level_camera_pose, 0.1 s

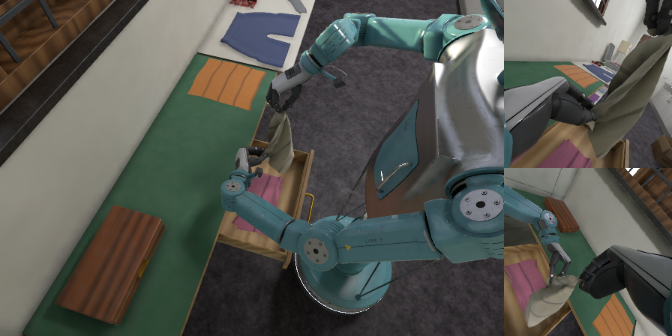R 112 624 596, 0 100 0, -99 0 -15, 0, tips 15 41 123, 22 55 125, 5 57 125. L 73 803 557, 76 42 50, 55 0 -83, 0, tips 16 -41 125, 24 -52 126, 3 -47 125. Base. Camera 1696, 3 85 53, 100 -4 0
R528656399500600500401500485000t500500500i500500500m500500500 L518701389576542550555500417000t500500500i500500500m500500500 B500500500

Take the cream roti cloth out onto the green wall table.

Rt502513495i499490496m500495498 L518701389575543550555500417000t501479491i496514495m502507497
